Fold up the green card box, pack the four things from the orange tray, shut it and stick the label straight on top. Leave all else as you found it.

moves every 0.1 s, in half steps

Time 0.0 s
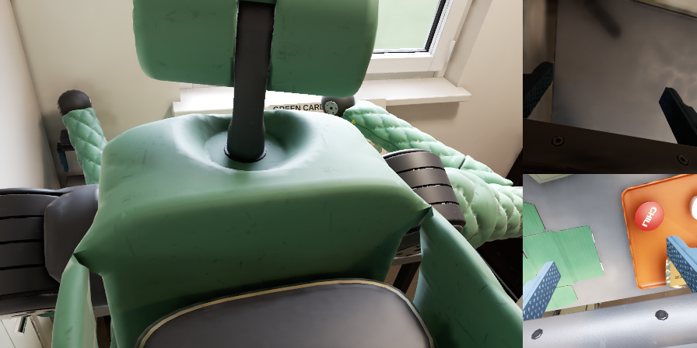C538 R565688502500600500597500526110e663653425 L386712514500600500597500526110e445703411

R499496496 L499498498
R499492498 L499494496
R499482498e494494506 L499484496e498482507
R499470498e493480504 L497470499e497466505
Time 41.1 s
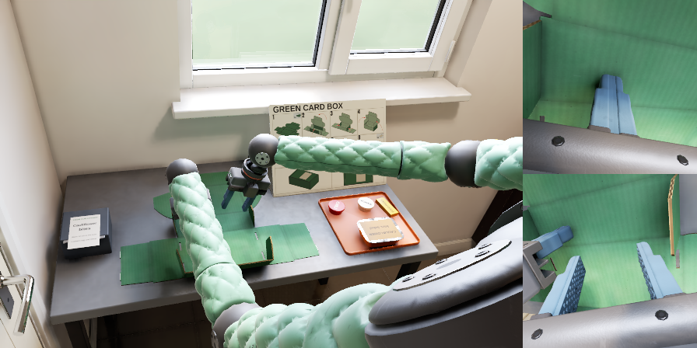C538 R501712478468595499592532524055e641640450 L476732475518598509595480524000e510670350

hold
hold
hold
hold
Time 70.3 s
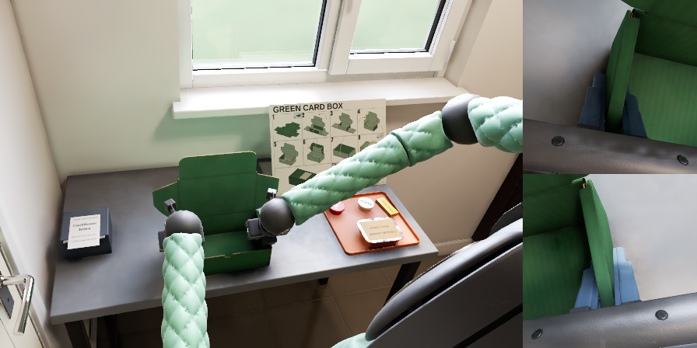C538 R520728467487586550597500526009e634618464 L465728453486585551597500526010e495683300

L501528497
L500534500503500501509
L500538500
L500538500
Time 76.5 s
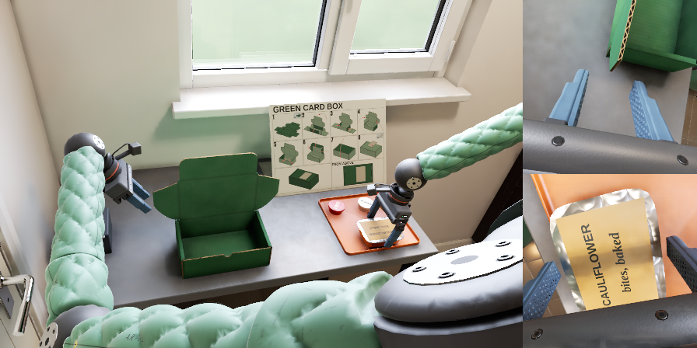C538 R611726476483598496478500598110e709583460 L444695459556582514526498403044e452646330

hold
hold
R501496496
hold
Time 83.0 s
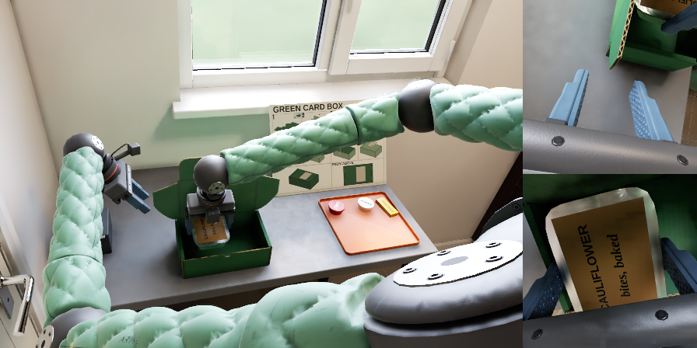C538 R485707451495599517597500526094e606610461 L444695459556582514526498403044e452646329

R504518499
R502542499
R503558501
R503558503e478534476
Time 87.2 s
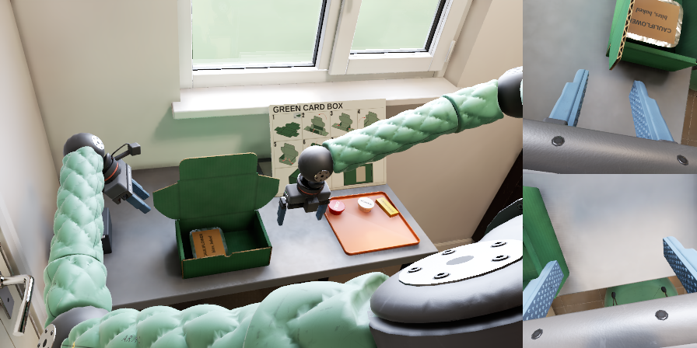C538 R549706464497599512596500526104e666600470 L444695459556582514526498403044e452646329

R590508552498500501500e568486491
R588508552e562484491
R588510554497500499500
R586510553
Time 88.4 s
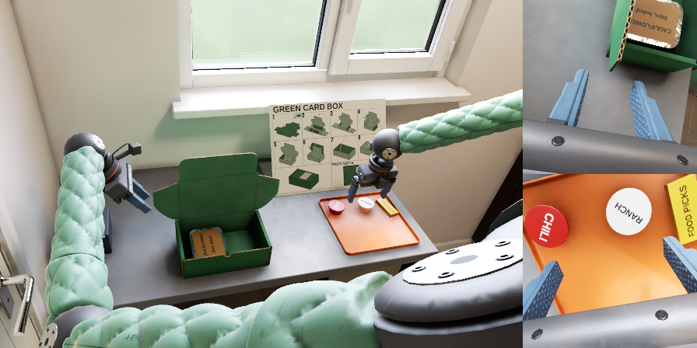C538 R605713500497600508596500527104e707589460 L444695459556582514526498403044e452646330

R541502525
R515498508
hold
hold
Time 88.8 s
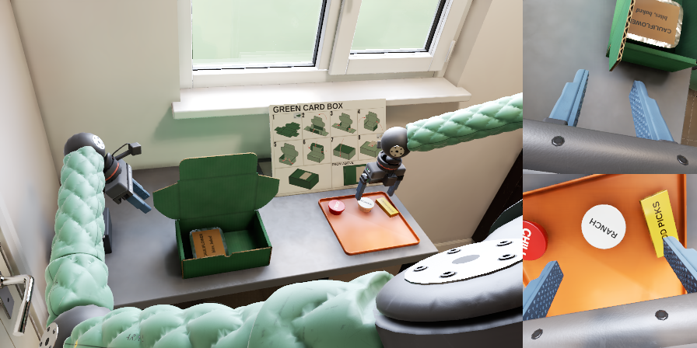C538 R610714504497600508596500527104e710589459 L444695459556582514526498403044e452646330

hold
hold
R497496497
hold
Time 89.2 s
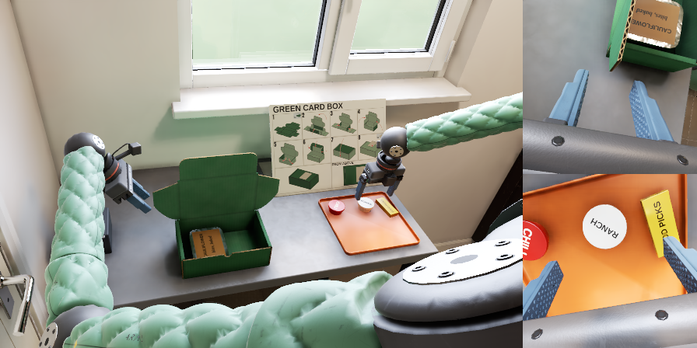C538 R610714504497600509596500527104e710589459 L444695459556582514526498403044e452646330

hold
hold
R494512508504500501462
R491528519509500501500
R488540523511500503500
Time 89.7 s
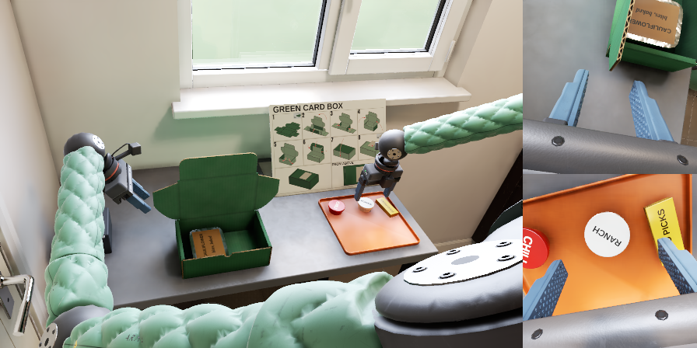C538 R609718506497599512596500527083e708591459 L444695459556582514526498403044e452646330

R490542520509500503500
R495542512507500502500e463528509
R499534503e469522508
R499518496e475518506
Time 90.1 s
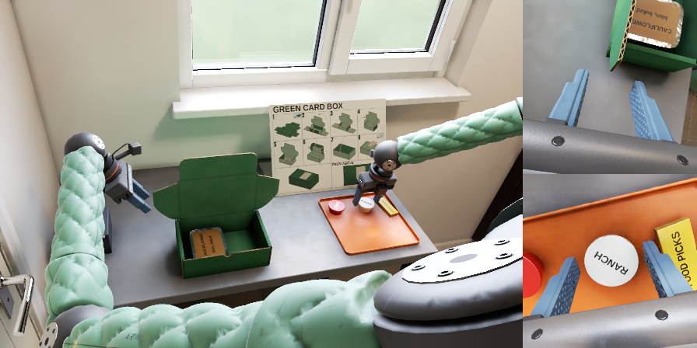C538 R607727509495599516596500527066e704595460 L444695459556582514526498403044e452646330

hold
hold
hold
R499496498500500500497
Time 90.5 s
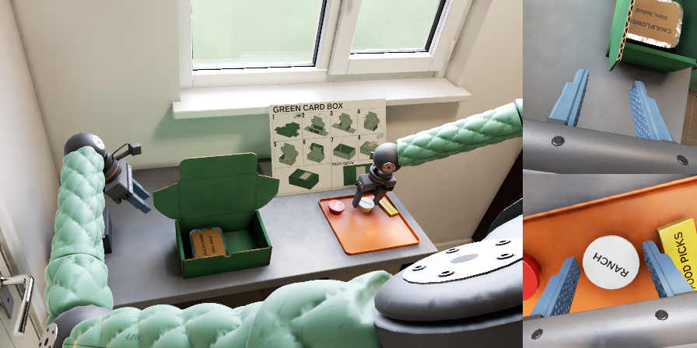C538 R608728509495599516596500527066e703596460 L444695459556582514526498403044e452646329

hold
R499496496500500500497
R501496496
R501496497500500500497
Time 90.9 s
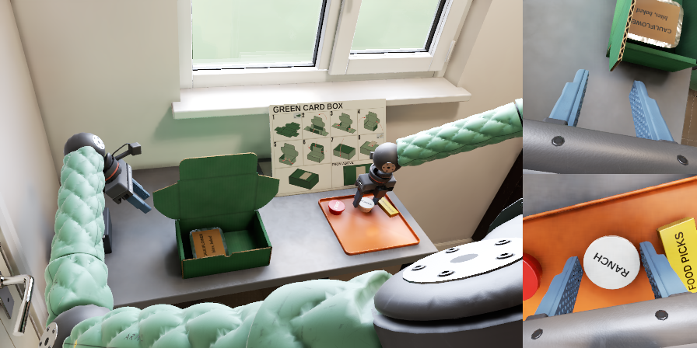C538 R608728509495599516596500527060e703596460 L444695459556582514526498403044e452646330

hold
R499496496502500499497
hold
R499498498500500500497
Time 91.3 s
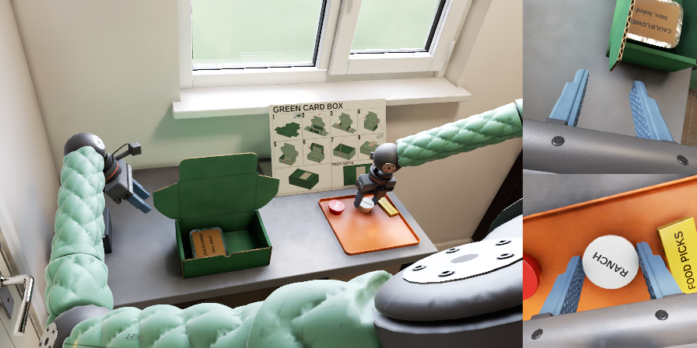C538 R608728509495598517596500527054e703596460 L444695459556582514526498403044e452646330

hold
R501492497
R501470496500500500497
R499442498
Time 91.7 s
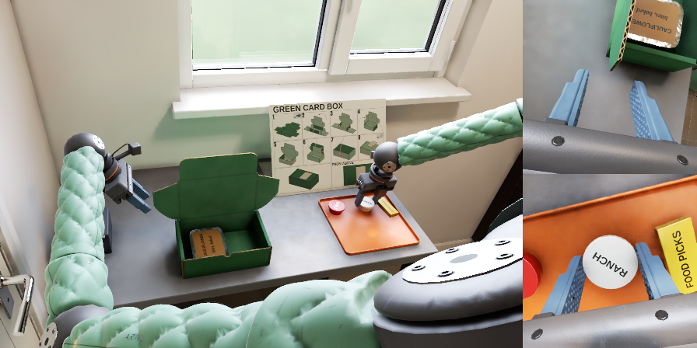C538 R608726509495599516596500527052e704595460 L444695459556582514526498403044e452646330

R497420497
R493412492e508466506
R476418478e499472509
R453430462e479484515
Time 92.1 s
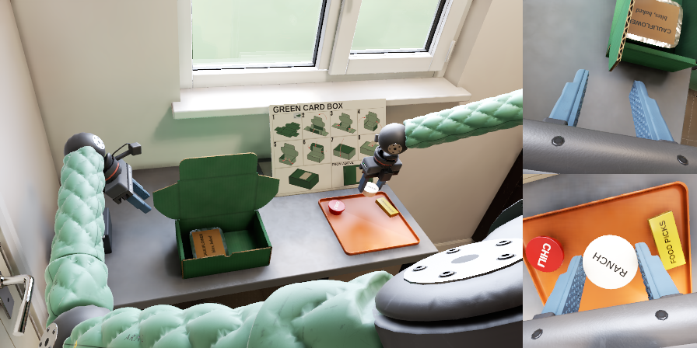C538 R605709507495598517596501526052e709587460 L444695459556582514526498403044e452646329

R433460448e460504519
R420484439e441516525
R413498431
R414498433
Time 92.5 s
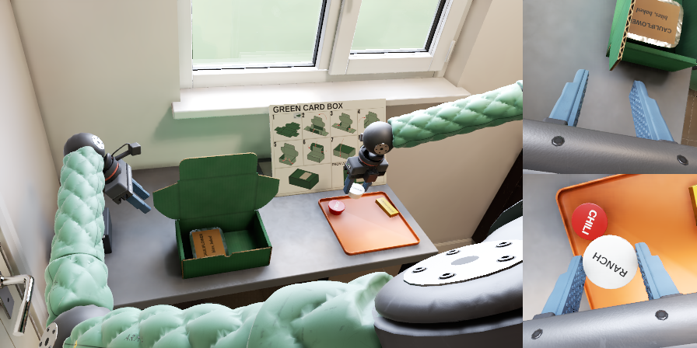C538 R589704495495599517596500527052e701589463 L444695459556582514526498403044e452646330

R416496432
R413496431e419526523
R413496431e415524523
R414496433500502500500e414528519
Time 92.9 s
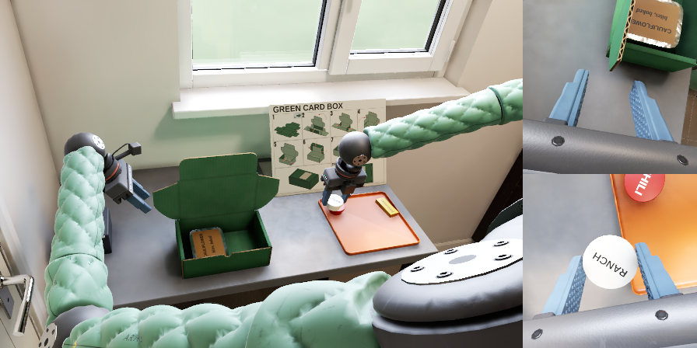C538 R571704481495599517596500526052e687594467 L444695459556582514526498403044e452646329

R414498433e412532515
R414498433e409532512
R411498436e402532510
R407498443e399532506
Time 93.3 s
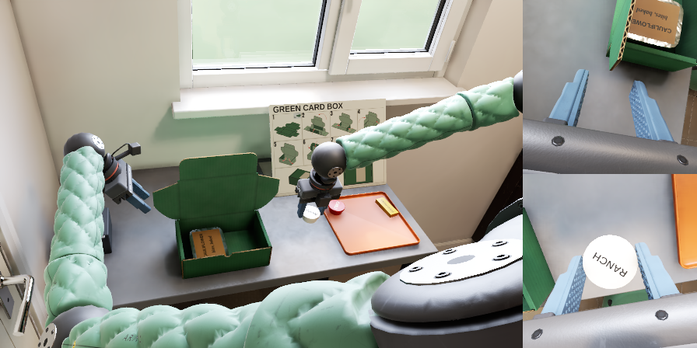C538 R552704467496599516597500525052e670599470 L444695459556582514526498403044e452646329

R405498457e396530503
R401496472e394522502
R397496486e391518499
R398496501e393518494
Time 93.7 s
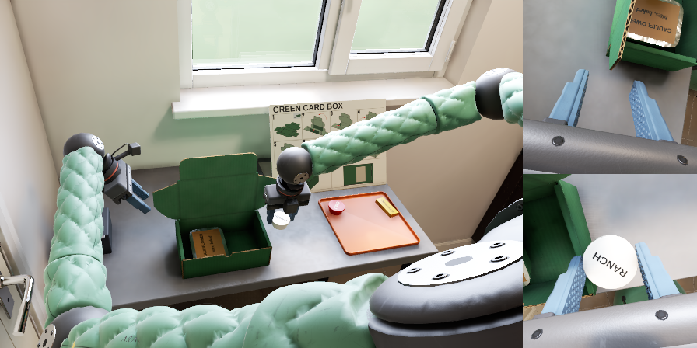C538 R530704461496599516597500525052e649604470 L444695459556582514526498403044e452646329

R394496508e390516490
R404498515e400512487
R423506516
R452516513
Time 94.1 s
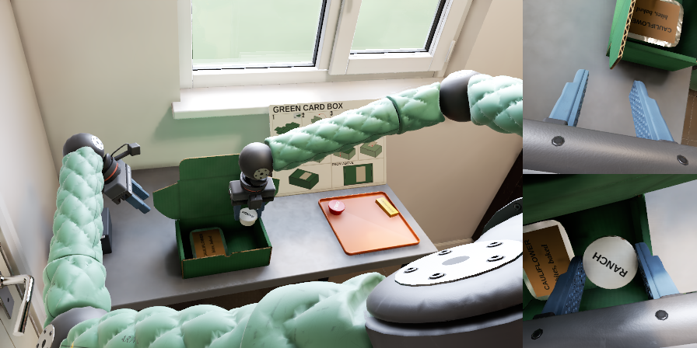C538 R509705463496599516597500525052e629606468 L444695459556582514526498403044e452646329

R480512508
R497502503
hold
hold
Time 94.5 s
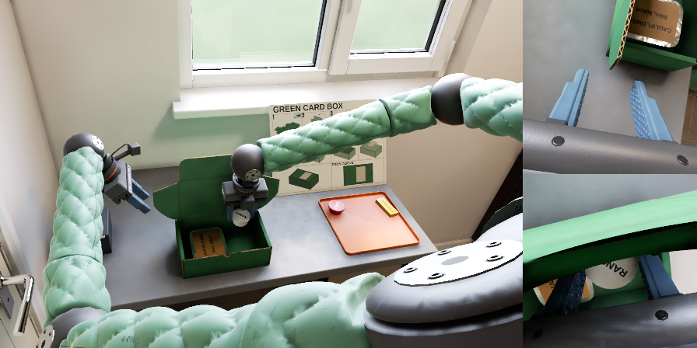C538 R506707465496599516597500526052e626607467 L444695459556582514526498403044e452647329

hold
hold
R504498501
hold
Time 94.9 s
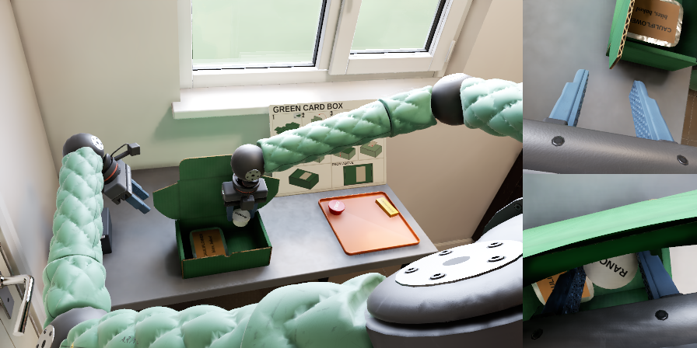C538 R506707465496599516597500526052e626607467 L444695459556582514526498403044e452646329

R504498501
R504498499
hold
hold
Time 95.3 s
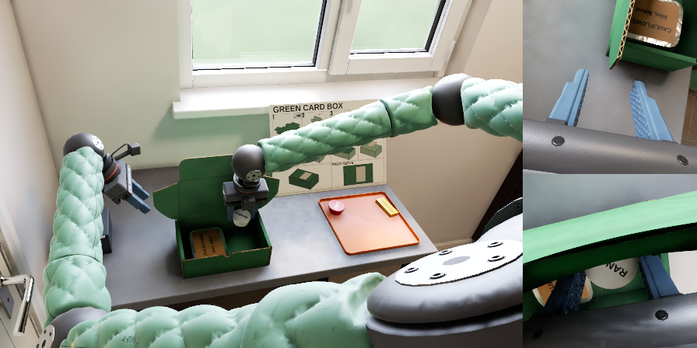C538 R506708465495599516597500526052e627607467 L444695459556582514526498403044e452646329

R502520499
R502546499
R503562501e474538479
R503564501e473536479
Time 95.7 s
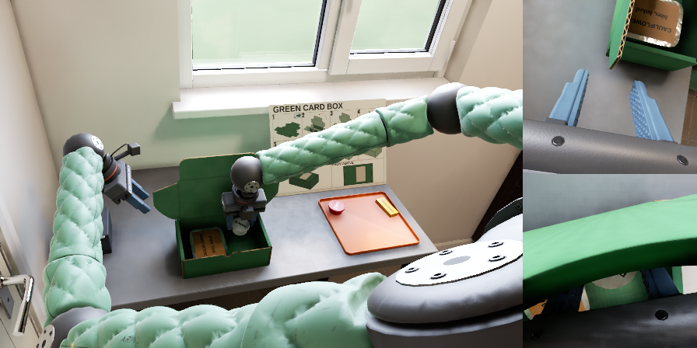C538 R506718465496599516597500526052e625612465 L444695459556582514526498403044e452646329

R503554501e475532481
R502540499
R502524499
R504518499
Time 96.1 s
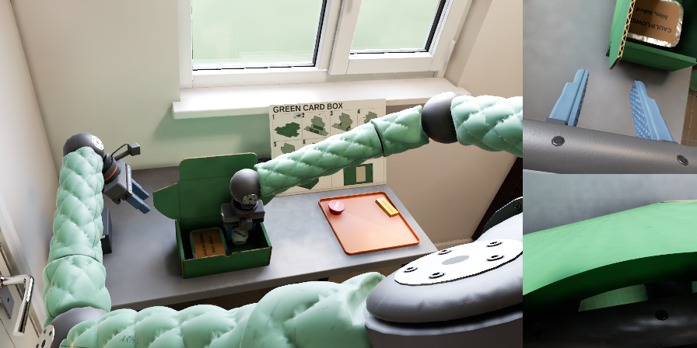C538 R506727465496599516597500526052e623617462 L444695459556582514526498403044e452646329

R504508499
hold
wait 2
R502498499500500500513
hold
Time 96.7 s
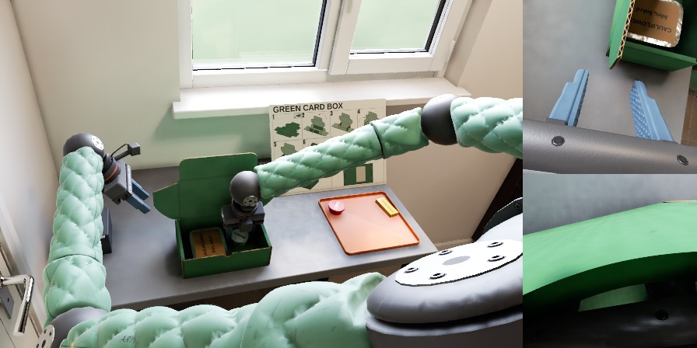C538 R506728465496599516597500526052e623618462 L444695459556582514526498403044e452646329

hold
hold
hold
hold
R503482497
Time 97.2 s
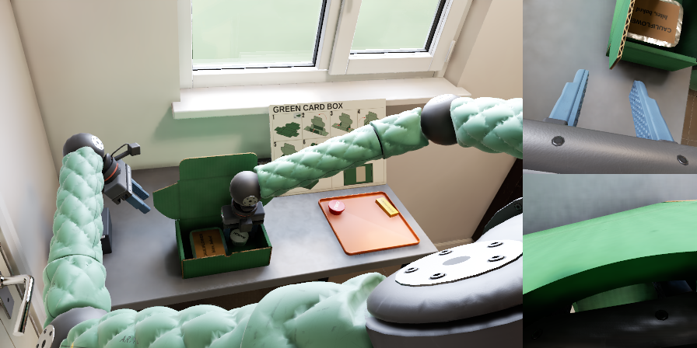C538 R506728465496599516597500526065e623618462 L444695459556582514526498403044e452646329

R505458494
R504434492e500472513
R505416488e502462518
R519414486e517462520
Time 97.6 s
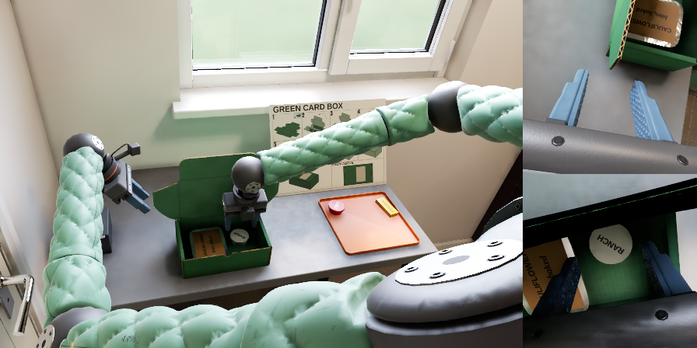C538 R507713463495599517597500526065e625611465 L444695459556582514526498403044e452646329

R546430486
R570452484497500499500
R594476485
R603494489496500499500e580492506
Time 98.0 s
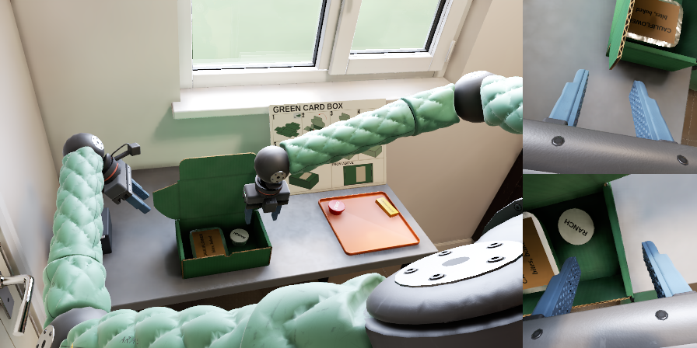C538 R523705460496599515597500526065e640606469 L444695459556582514526498403044e452647329

R608500496496500499500e583490505
R603500508496500499500e580490502
R601506521e581492498
R595508537497500499500e574488496
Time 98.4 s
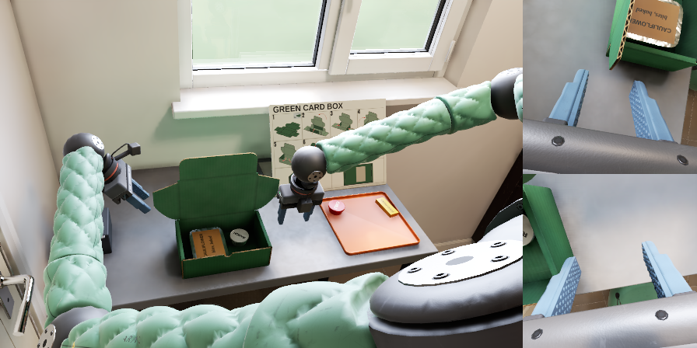C538 R545706463496599513597501526065e660602470 L444695459556582514526498403044e452646329

R587512550497500499500e563488495
R580512561497500499500e557490495
R579514565497500499500e553490494
R575514565497500499500e544492493
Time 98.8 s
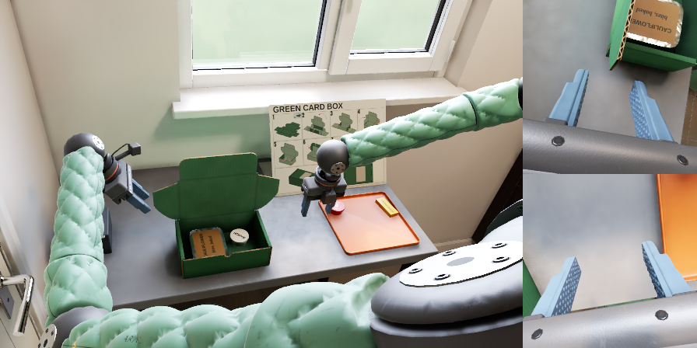C538 R562710477497599511597500526065e676599469 L444695459556582514526498403044e452647329

R575512566497500499500e541492491
R575512566497500499500e537496491
R573514565e531494492
R567512559498500501500
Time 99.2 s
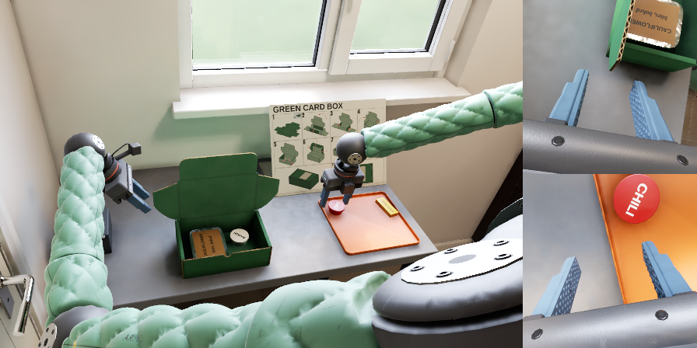C538 R578713492497600509597500526065e687596466 L444695459556582514526498403044e452646329

R555508548
R537504530499498498500
hold
R502498499
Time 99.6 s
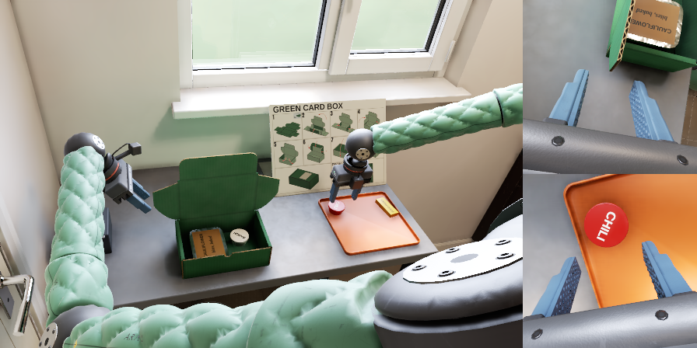C538 R584714498498600508596500527065e692595465 L444695459556582514526498403044e452646329

hold
hold
hold
hold
R498494494
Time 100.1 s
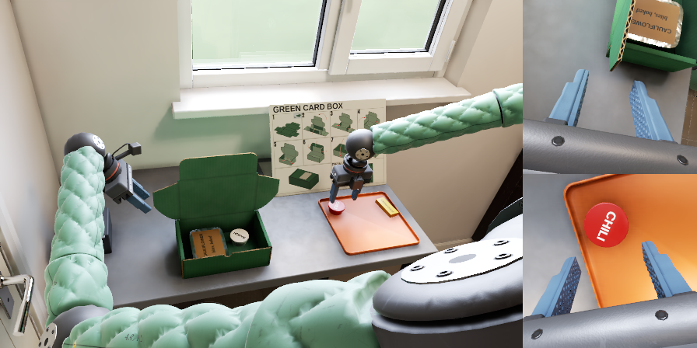C538 R584714497498600508596500527065e692595465 L444695459556582514526498403044e452646329

hold
hold
hold
R495512512505500503500
R493530525509500503500
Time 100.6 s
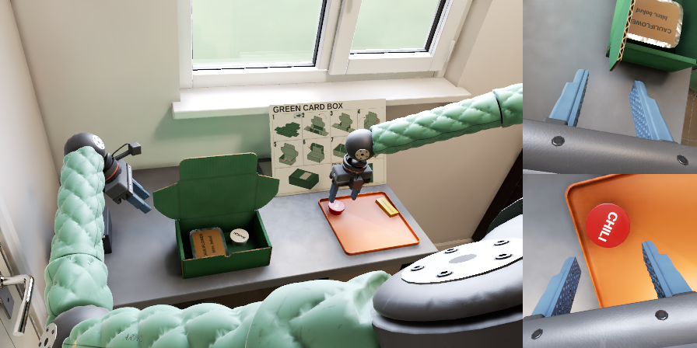C538 R584714498497600509596500527065e692596465 L444695459556582514526498403044e452646329

R493540525511500503500e464526505
R495544523511500503500e463528503
R496540514e463528503
R499534503
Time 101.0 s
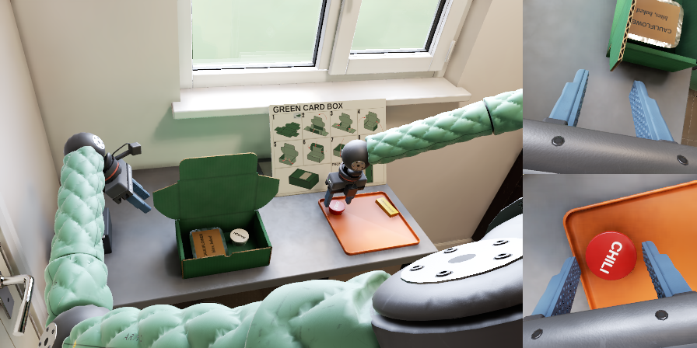C538 R583725504495599516596500527065e687600465 L444695459556582514526498403044e452646330

R499520498
hold
hold
hold
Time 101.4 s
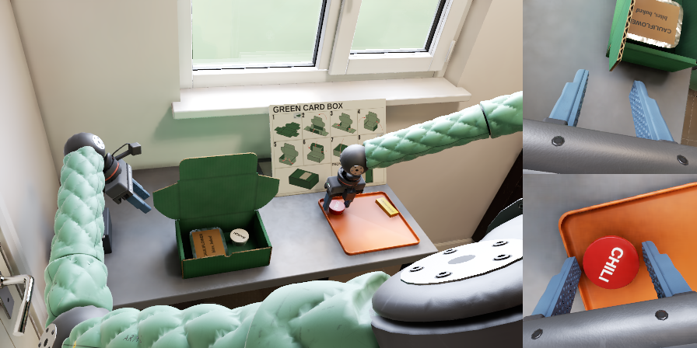C538 R583728504495599516596500527065e686602465 L444695459556582514526498403044e452646329

R499496498502500499497
R499496498502500499496
hold
hold
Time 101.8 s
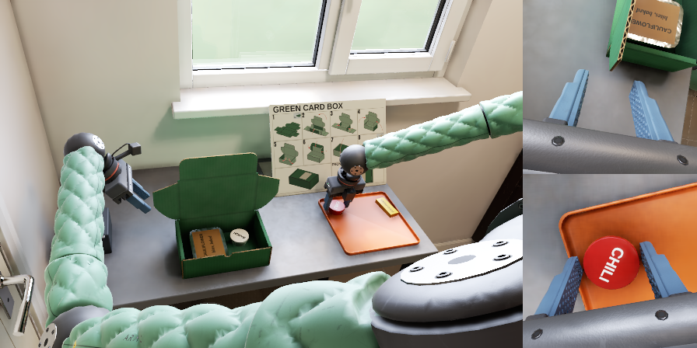C538 R582728504495598517596500527061e686602465 L444695459556582514526498403044e452646329

R501496497500500500497
hold
R499498496500500500497
R499498496
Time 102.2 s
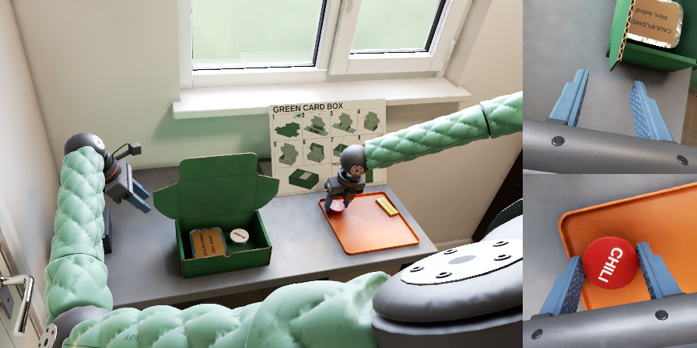C538 R582728504495599516596500527055e686602465 L444695459556582514526498403044e452646329

R499496498500500500497
hold
R499492498
R501470496500500500497
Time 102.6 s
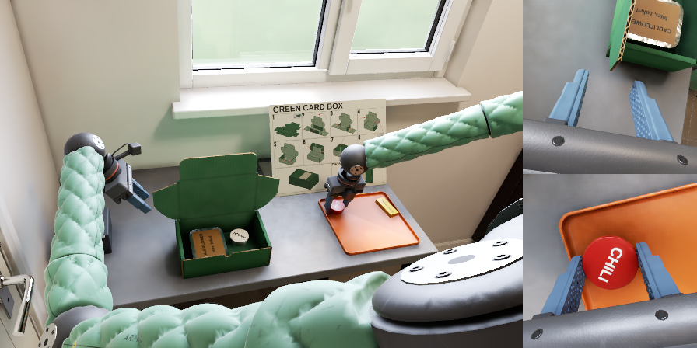C538 R582728504495599516596500527053e686602465 L444695459556582514526498403044e452646329

R499444496
R499420496
R496412493e507466508
R480418477e495472510
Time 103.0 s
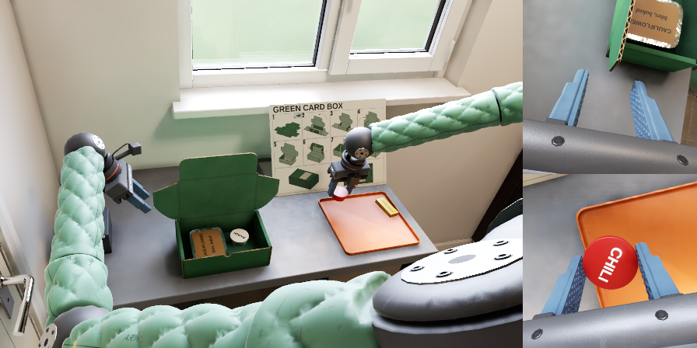C538 R582711503495599516596500527052e691595465 L444695459556582514526498403044e452646329

R463434457e479482513
R443460438
R431484427
R429496422500502500500
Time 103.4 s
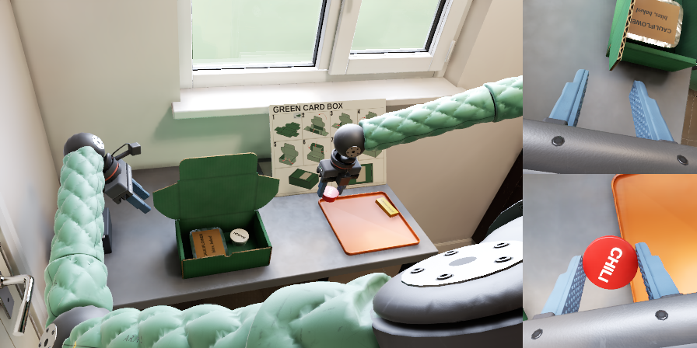C538 R569704489495599516596500527052e687594467 L444695459556582514526498403044e452647329

R428498418e430526511
R427498416e424520513
R429498420
R430498423
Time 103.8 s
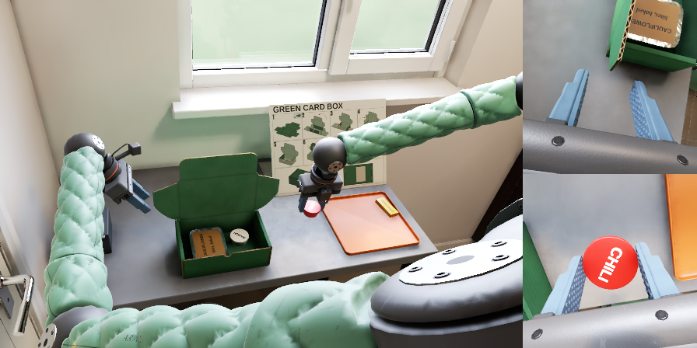C538 R554704472495599517597500526052e674598469 L444695459556582514526498403044e452646329

R425498423e415532504
R418498427e404528503
R412496440e402526501
R406496448e396528497
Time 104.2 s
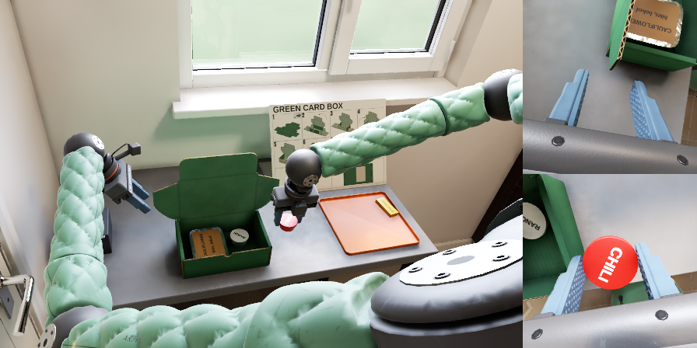C538 R535704458495599516597500526052e656603470 L444695459556582514526498403044e452646329

R405498457e395526493
R404496467e394522489
R405498471e397520486
R427506481
